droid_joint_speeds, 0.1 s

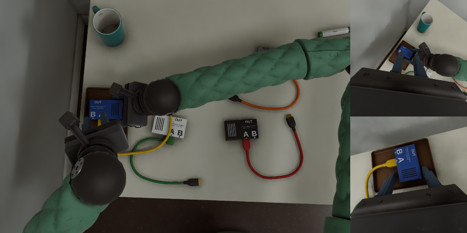R joints 85 67 -88 121 -107 52 21, 752 -264 22, 50 39 -77, 61 -79 0, 70. L joints 84 11 -61 109 -124 97 55, 714 -204 249, 55 -34 -76, -51 -86 1, 26. Torso joints 469. Camera 492 -200 1016, 12 -15 -98, -78 -63 0

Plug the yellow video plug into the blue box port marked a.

[0.04, 0.04, 0.04, 0.03, 0.07, 0.05, -0.03, 0.37, 0.00, 0.00, 0.00, 0.00, 0.00, 0.00, 0.00, 0.76, 0.000]
